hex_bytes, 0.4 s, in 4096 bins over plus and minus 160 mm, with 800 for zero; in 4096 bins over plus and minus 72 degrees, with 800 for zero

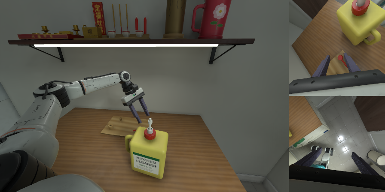R 415 177 -72, 0 100 0, 68 0 -73, 128. L -6 380 526, 41 90 -12, -68 21 -70, 59. Base. Head 47 25. Camera 1329, 0 42 91, 100 0 0

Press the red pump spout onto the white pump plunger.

8008008008008008000006FD81DA0C82387F6468AD800800800800800
